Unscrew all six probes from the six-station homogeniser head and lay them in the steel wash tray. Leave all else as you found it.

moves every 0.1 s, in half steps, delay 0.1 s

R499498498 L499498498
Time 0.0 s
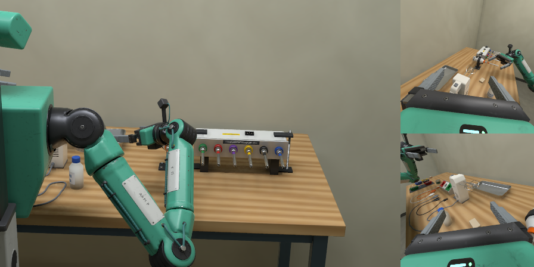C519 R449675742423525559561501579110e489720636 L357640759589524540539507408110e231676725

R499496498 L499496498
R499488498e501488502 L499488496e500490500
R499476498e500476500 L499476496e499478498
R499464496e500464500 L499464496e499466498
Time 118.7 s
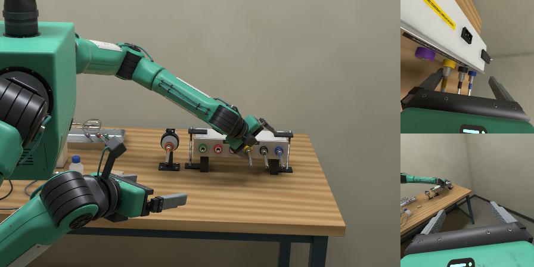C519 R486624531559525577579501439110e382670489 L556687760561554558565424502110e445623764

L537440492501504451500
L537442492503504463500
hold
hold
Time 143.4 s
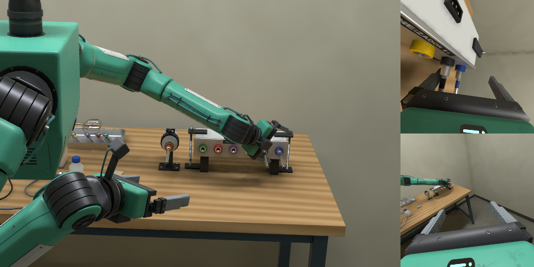C519 R487625530559525577579501439110e381670490 L571688759567547557557418500110e452630759

L480518490502502539500
L470522486501500542480
L466520486500500540500
L467514483500500538469
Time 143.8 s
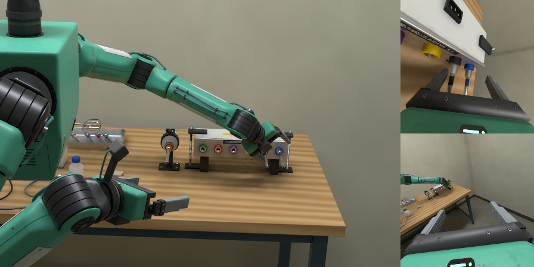C519 R487625530559525577579501439110e381670490 L566693757552564557578437499088e455628758

L466512479500500540500
L468508479500500540468e527488487
L475502481500500540500
L481498481500500540471
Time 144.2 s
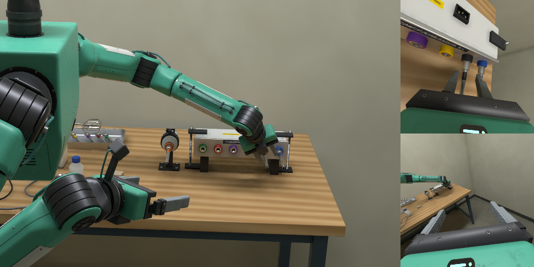C519 R487625530559525577579501439110e381670490 L560695753532576557592462499035e460626756

L488498481500500540500
L495496483501500537500
L502496487501500537500
L508500491501500535500
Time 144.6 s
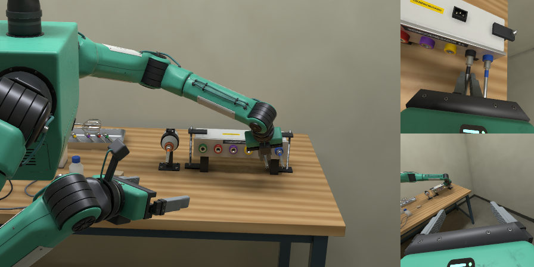C519 R487625530559525577579501439110e381670490 L559695750513581557599485499012e466626751

L507518496499500523500
L507538496
L505552496
L504552499
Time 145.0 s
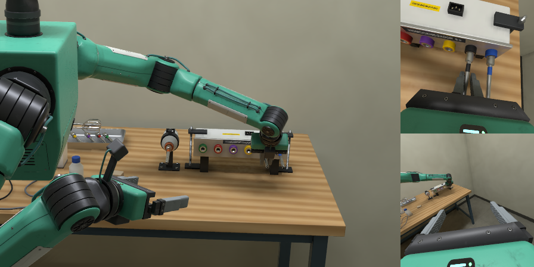C519 R486625530559525577579501439110e381670490 L559701749500582557600500500015e474628743

L494534500
L482512502
L482482502
L487456500
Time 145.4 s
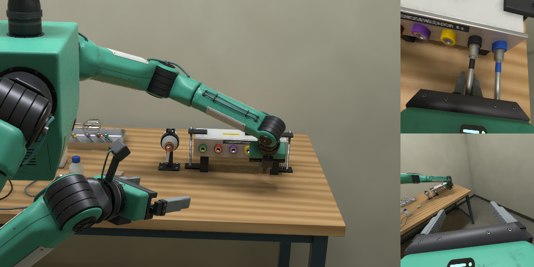C519 R488625530559525577579501439110e381670490 L558704749501582557600500499014e472630744

L491442499e499472515
L492442501
L492462501
L492482501
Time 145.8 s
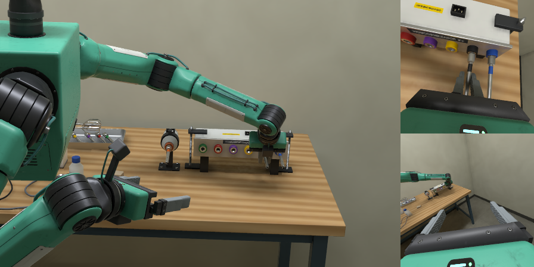C519 R487625530559525577579501439110e381670490 L558695748501582557600499499015e471625747

hold
hold
L504496501
L515498500
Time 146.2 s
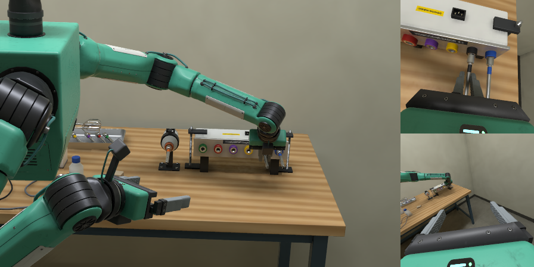C519 R487625530559525577579501439110e381670490 L558695748501582557600499499012e472625747

L514512498
L508530498
L506544498500502500500
L504544499
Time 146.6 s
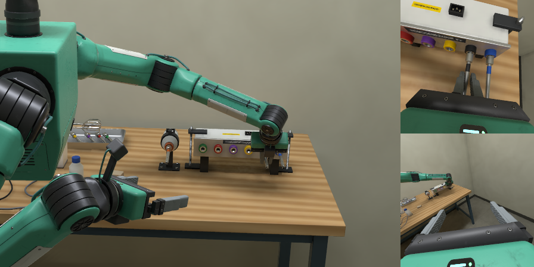C519 R487625530559525577579501439110e381670490 L559699748500582557600500499014e474628744

L492528501
L481510500
L481486500
L489464499
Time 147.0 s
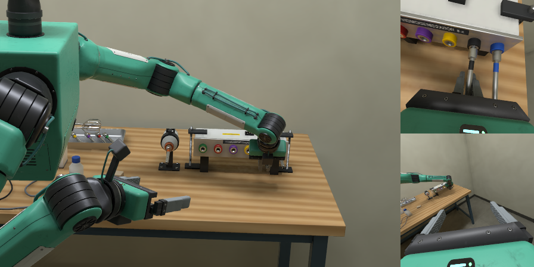C519 R488625530559525577579501439110e381670490 L558703748501582557600500499014e472629745

L491452499
L493454498
L504470499
L515488500
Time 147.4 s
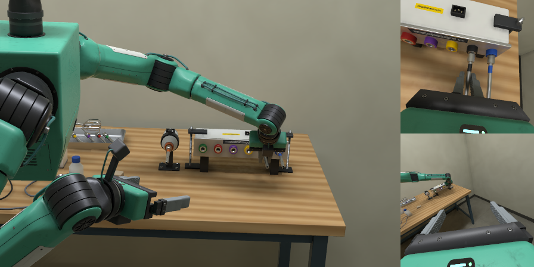C519 R487625530559525577579501439110e381670490 L558695748501582557600500499013e472626746

L515510500
L510532497
L506544498
L504544499
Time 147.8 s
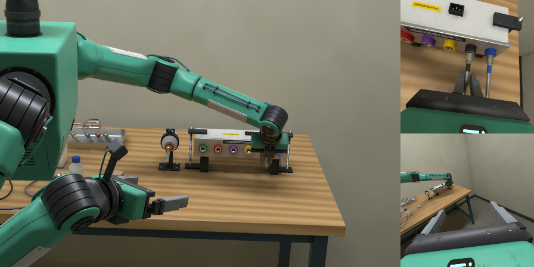C519 R486625530559525577579501439110e381670490 L559698748500582558600500500015e473627744

L492528501e498506501
L481508500
L482484502
L489466497
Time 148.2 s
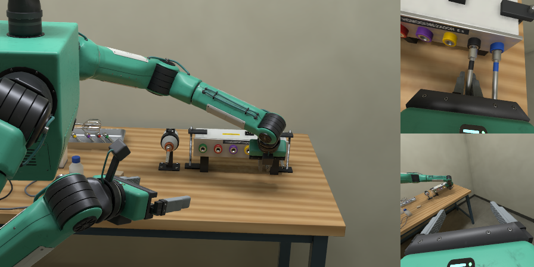C519 R487625530559525577579501439110e381670490 L558702748501582557600500499014e472628745

L491454499
L491452499
L491466499
hold
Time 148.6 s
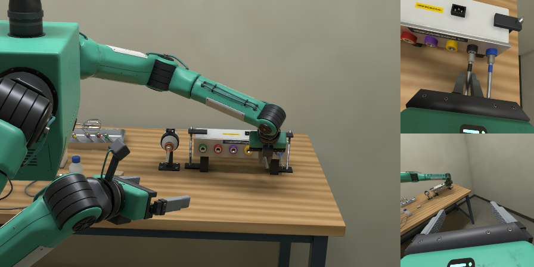C519 R487625530559525577579501439110e381670490 L558695747502582557600499499015e471625747

hold
hold
L504496501
L515498501
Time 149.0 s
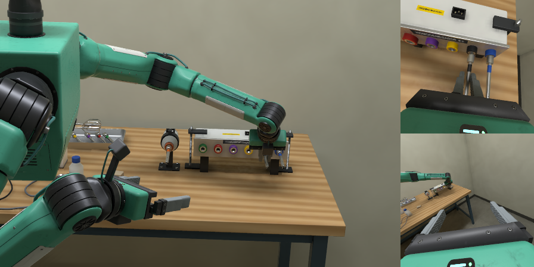C519 R487625530559525577579501439110e381670490 L558695747502582557600499499012e472625747

L513510500
L508528498
L506540498
L502540499
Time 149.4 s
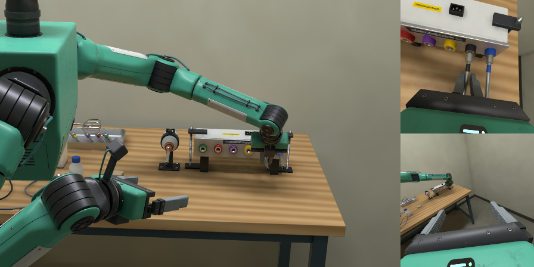C519 R487625530559525577579501439110e381670490 L559699748500582558600500500015e474628744

L491526499
L481510500499502498495
L482486502
L485468500
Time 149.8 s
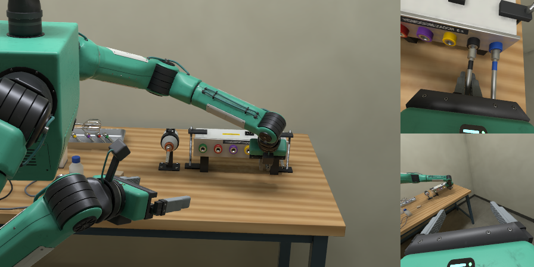C519 R488625530559525577579501439110e381670490 L558702747501582557600499498011e472629745

L487454500
L489454499
L496470499
L506486500500500500497
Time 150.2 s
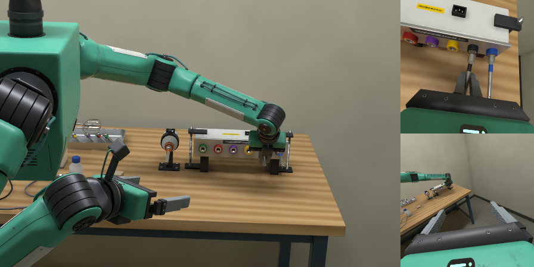C519 R487625530559525577579501439110e381670490 L557695747502582557600499498011e471626747

hold
hold
hold
L498496501500498500495
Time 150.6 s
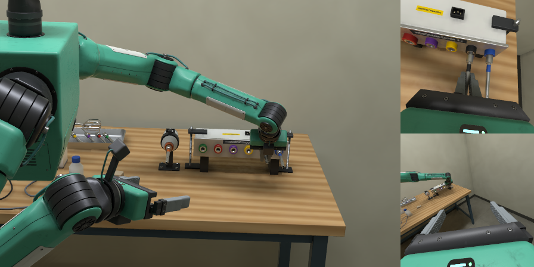C519 R487625530559525577579501439110e381670490 L558695747501582557600500498009e472626746

L498496501500498500495
L498496501501500497495e504494499
L498496501501500483500e488494514
L500496500500500468500
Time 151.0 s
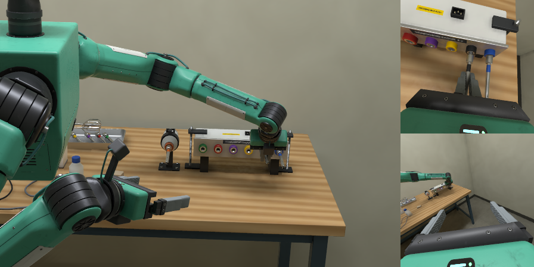C519 R487625530559525577579501439110e381670490 L558695747505582557600495499009e471625747

L498496501500500460500
L500494500500500460500
L499494498500498460500
L499494498500498460500
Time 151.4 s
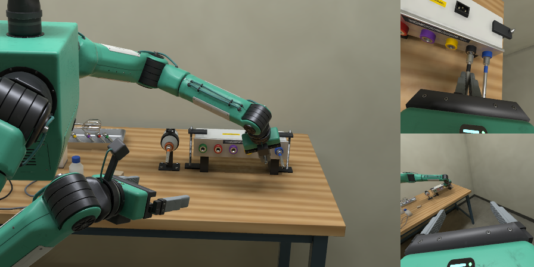C519 R487625530559525577579501439110e381670490 L558695747525578557596471498009e464626753

L499494498500500460500
L499494496500500460500
L499494496499498458500
L498494494499498458500
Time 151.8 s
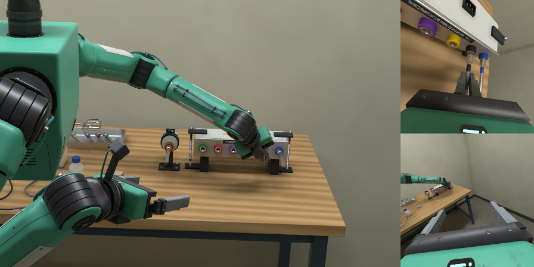C519 R487625530559525577579501439110e381670490 L559695747547568557583444499009e456627757

L498494494500500460500
L498494494499500465500
L498494494499500477500
hold
